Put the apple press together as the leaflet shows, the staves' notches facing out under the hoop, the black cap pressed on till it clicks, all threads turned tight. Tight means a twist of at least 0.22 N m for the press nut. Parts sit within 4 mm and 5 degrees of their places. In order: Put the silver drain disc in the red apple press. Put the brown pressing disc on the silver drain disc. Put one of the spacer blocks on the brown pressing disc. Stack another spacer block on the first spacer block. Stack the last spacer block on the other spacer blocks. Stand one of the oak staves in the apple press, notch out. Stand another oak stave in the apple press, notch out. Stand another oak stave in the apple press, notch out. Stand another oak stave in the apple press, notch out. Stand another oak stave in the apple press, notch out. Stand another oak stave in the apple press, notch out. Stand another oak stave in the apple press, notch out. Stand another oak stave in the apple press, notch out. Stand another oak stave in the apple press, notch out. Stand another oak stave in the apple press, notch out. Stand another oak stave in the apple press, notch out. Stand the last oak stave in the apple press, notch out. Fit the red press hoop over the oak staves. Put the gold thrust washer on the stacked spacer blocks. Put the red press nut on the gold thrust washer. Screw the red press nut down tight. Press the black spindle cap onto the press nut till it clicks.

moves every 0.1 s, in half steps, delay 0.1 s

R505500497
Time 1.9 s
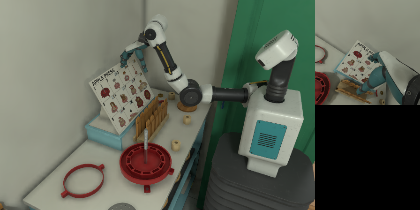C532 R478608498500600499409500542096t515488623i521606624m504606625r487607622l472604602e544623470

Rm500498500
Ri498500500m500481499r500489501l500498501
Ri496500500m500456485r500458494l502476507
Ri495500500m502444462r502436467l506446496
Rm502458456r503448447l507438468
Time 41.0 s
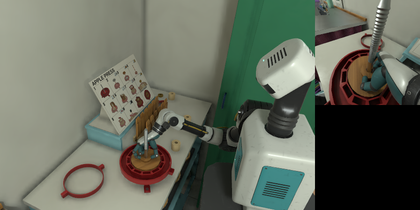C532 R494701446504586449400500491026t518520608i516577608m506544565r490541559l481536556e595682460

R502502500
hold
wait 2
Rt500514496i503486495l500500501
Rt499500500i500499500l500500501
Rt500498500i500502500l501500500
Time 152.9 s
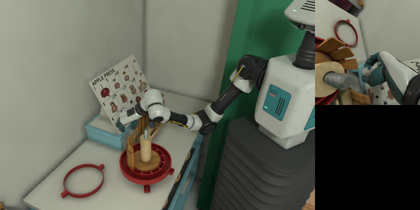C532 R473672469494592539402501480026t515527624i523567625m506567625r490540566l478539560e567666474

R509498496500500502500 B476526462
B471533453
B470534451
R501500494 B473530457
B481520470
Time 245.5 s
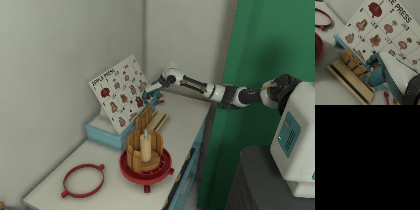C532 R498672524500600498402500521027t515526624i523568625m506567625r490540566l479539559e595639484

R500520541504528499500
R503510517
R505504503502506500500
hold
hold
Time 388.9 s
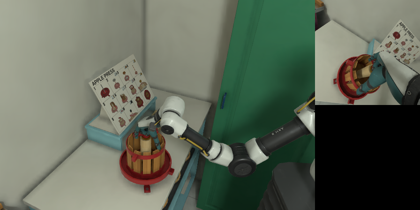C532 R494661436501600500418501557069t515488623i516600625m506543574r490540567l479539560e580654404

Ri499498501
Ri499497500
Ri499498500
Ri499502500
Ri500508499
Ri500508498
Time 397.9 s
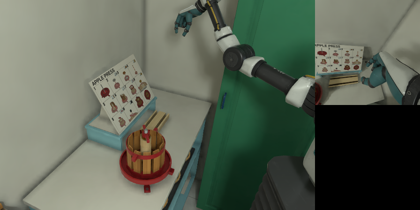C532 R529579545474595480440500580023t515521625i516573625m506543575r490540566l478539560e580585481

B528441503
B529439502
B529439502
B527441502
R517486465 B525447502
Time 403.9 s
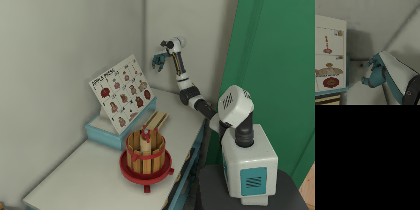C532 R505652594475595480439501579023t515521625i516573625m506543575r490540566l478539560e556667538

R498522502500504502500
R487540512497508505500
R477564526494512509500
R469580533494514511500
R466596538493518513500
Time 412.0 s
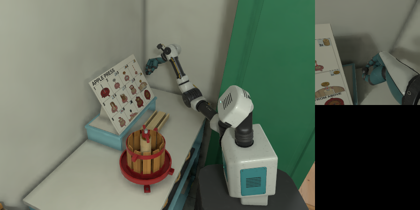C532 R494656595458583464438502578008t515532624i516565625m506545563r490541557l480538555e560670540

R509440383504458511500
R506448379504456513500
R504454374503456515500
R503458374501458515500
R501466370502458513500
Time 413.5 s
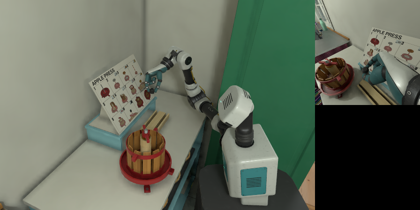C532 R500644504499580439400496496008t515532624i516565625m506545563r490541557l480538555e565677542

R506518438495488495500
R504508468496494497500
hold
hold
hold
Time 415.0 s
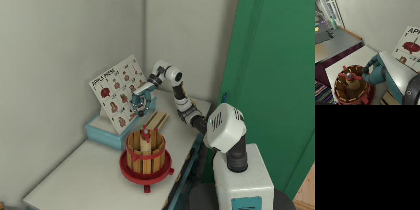C532 R487647465505578438400500491008t515532624i516565625m506545563r490541557l480538555e552679512

hold
hold
hold
R504500491
hold
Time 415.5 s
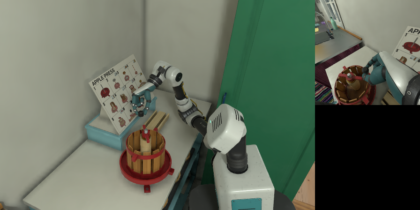C532 R487647466505578437400500491008t515532624i516565625m506545563r490541557l480538555e552679512

hold
R510502480500492500500
R516500460500484500500
R521500437502474500500
R524498429502468500500
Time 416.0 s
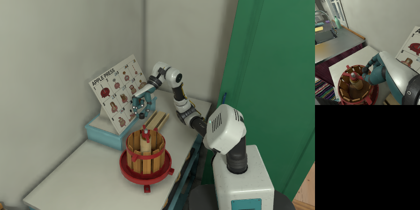C532 R490647459511578438402500482008t515532624i516565625m506545563r490541557l480538555e548680510

R523502433502470500500
R518504449502478500500
R512510470500488500500
R509514485500494500500
R507512497
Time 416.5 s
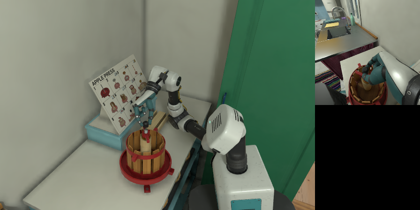C532 R493649449522578442406500466008t515532624i516565625m506545563r490541557l480538555e540683506

hold
hold
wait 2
R504502499
R504506499500500502500
R504510501
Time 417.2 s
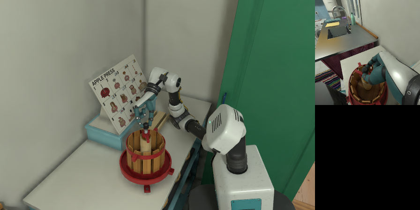C532 R493650449522578442406500465008t515532624i516565625m506545563r490541557l480538555e541683506

R504512501
R504512501
R504512499
R504512499
R504512499
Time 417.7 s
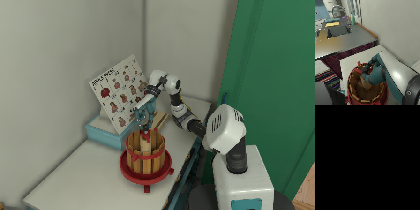C532 R493654449521578442406500465008t515532624i516565625m506545563r490541557l480538555e546684508

R504512499
R504510499
R506510499
R506510499
R504510499
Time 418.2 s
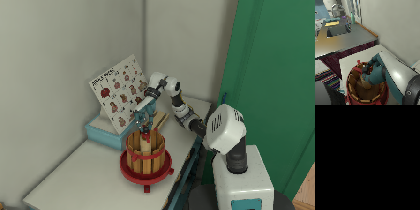C532 R493656449521578442406500465008t516532624i516565625m506545563r490541557l480538555e550684510

R504512499
R504514499
R505516497
R505516497
hold
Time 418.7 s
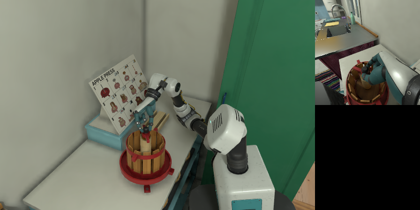C532 R493658449521578441406499465008t518532624i516564625m506545563r490541557l480538555e552684511

R504502499500500500500
hold
hold
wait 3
R507502497502500500500t499511497i501490497l500499501
Rt499505499i500496499
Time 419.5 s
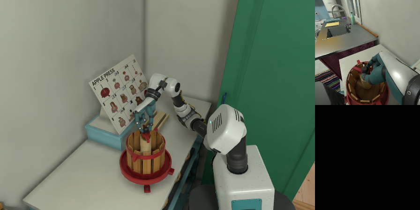C532 R493657449521578441406499465008t517532624i516564625m506545563r490541557l480538555e551684511

R507500497t500499500i500501500l500501500
Rt500497500i500503500l500501499
R505500497t500495500i500504500
Rt499484500i500514500m500499504r500499504l501500502
R505498497t499486500i500511500m500498507l501501503
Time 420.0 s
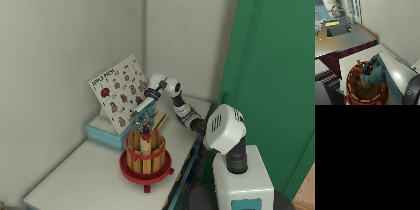C532 R493657449521578442406500465014t517527624i516569625m506545563r490541556l479538555e551684510

R506494499t499490500m500499509
R506478499t499497500i499501500r500500505l500501502
R506460501m500501504
R505454517r500500504
R508460540m500500502
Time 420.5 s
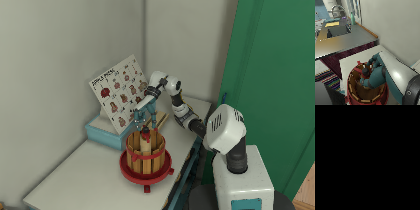C532 R493652450521578442406499465031t515515625i515578625m506543573r490540564l479539559e544683508

R512476574r500500502
R515490597
R516500605
R516502595
R512502572
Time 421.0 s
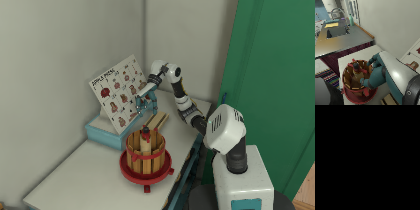C532 R495648470521578441406499465031t515515625i515578625m506543574r490540566l479539559e556676513

R509500547
R508502522
hold
R506502499l500500501
hold
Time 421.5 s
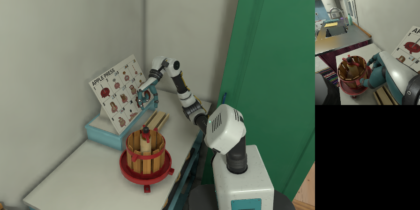C532 R496648479521578441406499465031t515515625i515578625m506543574r490540566l479539559e559675514

hold
hold
hold
hold
hold
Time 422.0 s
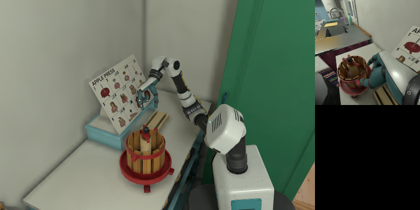C532 R496648479521578442406500465031t515515625i515578625m506543574r490540566l478539560e558675514

hold
hold
hold
hold
hold
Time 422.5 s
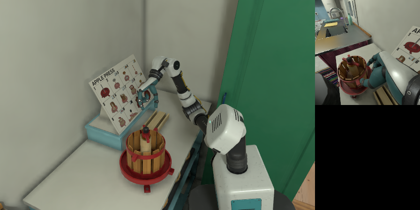C532 R496648479521578442406500465031t515515625i515578625m506543574r490540566l478539560e558675514

done
